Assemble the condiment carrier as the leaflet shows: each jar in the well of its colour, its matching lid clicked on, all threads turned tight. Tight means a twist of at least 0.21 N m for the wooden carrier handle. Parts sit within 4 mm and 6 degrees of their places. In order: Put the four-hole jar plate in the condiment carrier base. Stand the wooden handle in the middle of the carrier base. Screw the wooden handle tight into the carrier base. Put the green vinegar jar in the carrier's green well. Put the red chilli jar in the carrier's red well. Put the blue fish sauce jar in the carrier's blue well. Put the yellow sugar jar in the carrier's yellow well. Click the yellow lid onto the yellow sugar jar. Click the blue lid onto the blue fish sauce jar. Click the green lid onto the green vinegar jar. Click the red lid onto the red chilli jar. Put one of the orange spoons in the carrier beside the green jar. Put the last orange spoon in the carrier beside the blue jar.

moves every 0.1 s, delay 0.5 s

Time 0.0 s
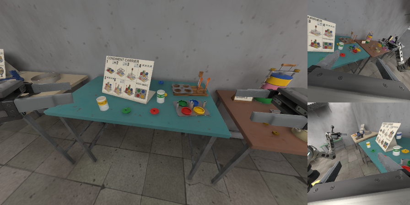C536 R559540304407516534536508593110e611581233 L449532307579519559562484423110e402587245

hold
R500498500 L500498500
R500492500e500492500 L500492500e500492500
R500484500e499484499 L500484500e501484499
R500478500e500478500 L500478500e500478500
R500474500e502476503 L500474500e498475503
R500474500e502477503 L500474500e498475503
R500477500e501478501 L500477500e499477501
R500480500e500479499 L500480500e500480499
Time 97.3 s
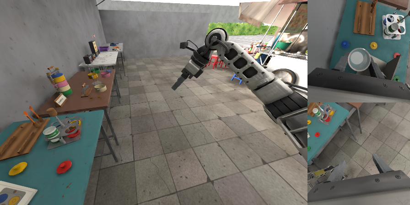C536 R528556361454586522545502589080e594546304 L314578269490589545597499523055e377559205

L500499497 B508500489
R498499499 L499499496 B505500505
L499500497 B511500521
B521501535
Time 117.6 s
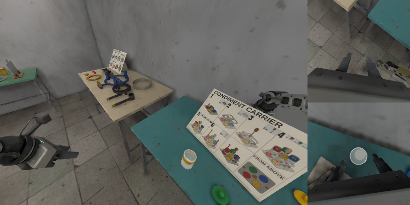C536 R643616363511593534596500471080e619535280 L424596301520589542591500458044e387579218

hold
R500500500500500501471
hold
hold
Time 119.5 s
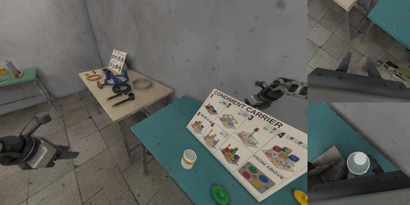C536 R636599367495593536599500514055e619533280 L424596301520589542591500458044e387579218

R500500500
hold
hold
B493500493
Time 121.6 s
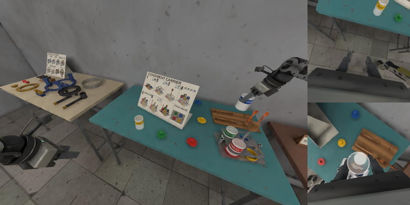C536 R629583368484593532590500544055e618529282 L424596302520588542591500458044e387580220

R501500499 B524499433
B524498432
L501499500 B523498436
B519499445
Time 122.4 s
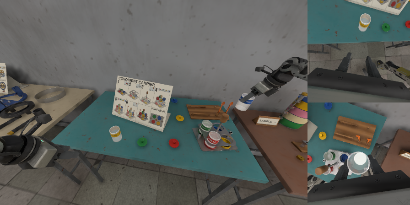C536 R630583367484593532590500544055e618529282 L424596301520589542591500458044e388579215

hold
hold
hold
R501500500
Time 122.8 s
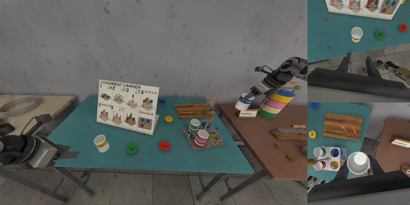C536 R629583367484593532590501544055e619529280 L424596301520589542591500458044e387579218

hold
hold
R499501500500499500500
R492505499500493500500
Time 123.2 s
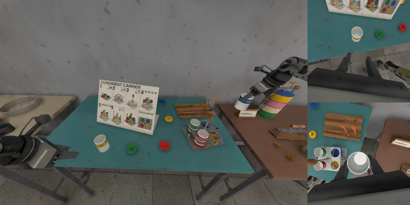C536 R629583368484593532590500544055e619529281 L424596301520589542591500458044e387579218

R482509498500486500500
R473514497500479500500
R468518496500474500500
R465520495500472501500
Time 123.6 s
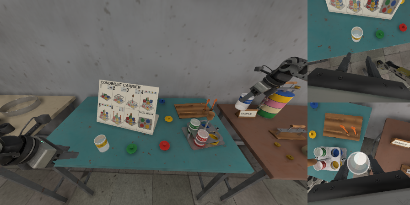C536 R629583368484593532590500544055e619529281 L424596301520589542591500458044e387579218

R464520495500471501500
R465520495500471500500
R465520495500471500500
R466520494500470500500
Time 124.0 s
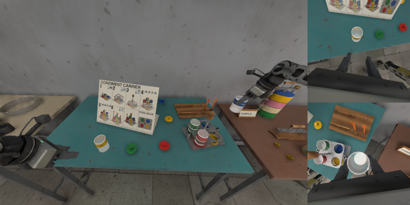C536 R621587367477593527577500564055e618530281 L424596301520589542591500458044e387579218

R466520494500471500500
R467520495500472500500
R469518495500473500500
R476514496500479500500e487501515
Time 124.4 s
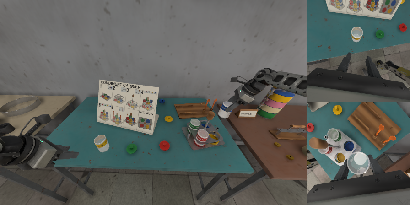C536 R605596365468593515543500590055e616533285 L424596301520589542591500458044e387579218

R484510497500486500500e490500511
R492504499500493500500e495502505
hold
hold
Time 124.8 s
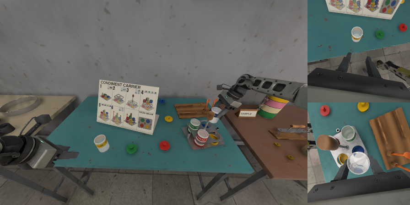C536 R591605363464593500501500600055e611536292 L424596301520589542591500458044e387579218

hold
hold
R500506500
R501513500
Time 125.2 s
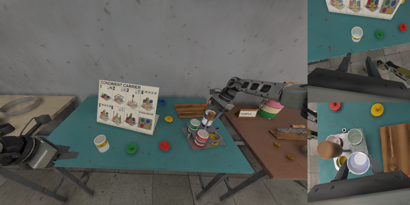C536 R585609362465593493483501599055e607537296 L424596301520589542591500458044e387579218

R500517500
R500518500
R500520500
R500521500
R500519500
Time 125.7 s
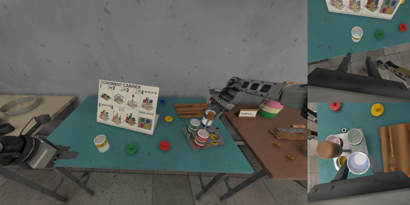C536 R585610362465593493483501599055e607537296 L424596301520588542591500458044e387579218

R501515500
R500508500
hold
hold
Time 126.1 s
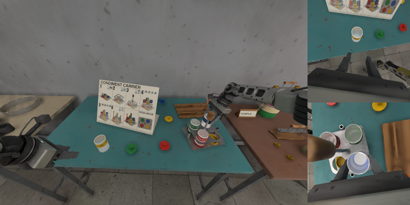C536 R585618362465593493483501599055e605541298 L424596301520588542591500458044e387579218

R500501500500499500512 L502506509499497500536
L505512520497494501500
R500501500500500500500 L508517530496491502500
R501498500 L509520535496489502500
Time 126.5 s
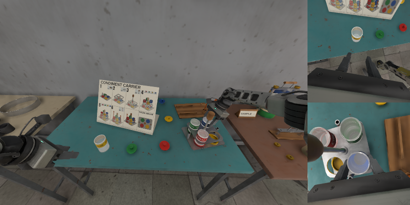C536 R585624362465593493483501599055e603544299 L424596301520589542591500458044e387579218

R501488500 L509521537496489501500
R500477500500501500500 L509521535496489501500
R500465501500505501500 L507517528497491502500
R501457502501510501500 L505511519498494501500
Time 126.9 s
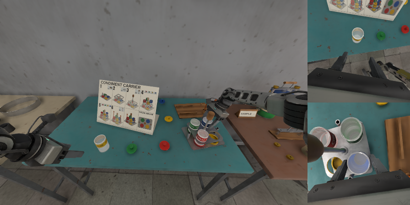C536 R585624362465593493482501598067e602544299 L425599305518589541592499462079e389581223

R502453504501514501500 L502505509499497500500
R502453506501516501477e512480487 Le501500502
R503453507501516501500 L500500500e503502500
R504454507501517501500
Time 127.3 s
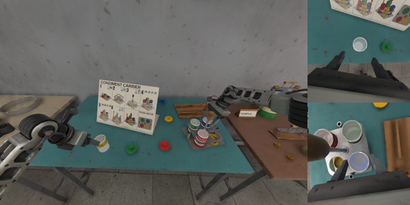C536 R585619362465593494483500599067e604542298 L429608320510592537597499477080e397586239

R504454507501517501500
R504454507501517502500
R504453507501516502500
R505454507501516501500
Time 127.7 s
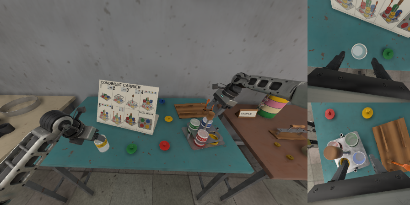C536 R586600363463593502502499600049e611534292 L430611325507593535598500483080e401587244

R504456507501516501500
R504459506501515501500
R503468505500512500500
R502478504500508500500
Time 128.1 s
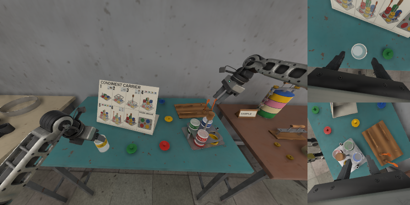C536 R587580366463592513527497596044e614528288 L430611325507593536598500483080e401587244

R501489502500504500500
hold
R500500500
hold
